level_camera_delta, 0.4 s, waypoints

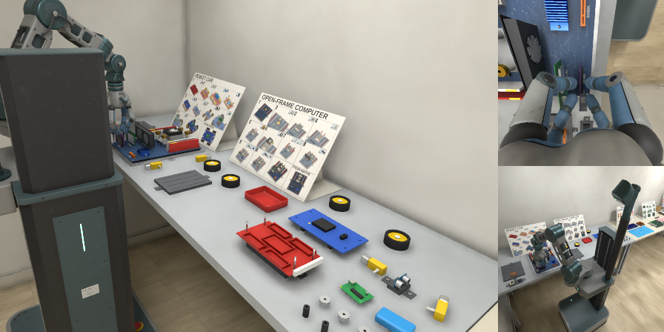R -505 467 1448, 1 100 0, -99 1 13, 28, tips 0 -23 157, 24 0 157, 0 24 157, -22 0 157. Base. Camera 558, 2 39 92, 100 -5 0

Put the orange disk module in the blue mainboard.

R482472542500500500498t500500501i499500501m500499501r500500501 B500500500
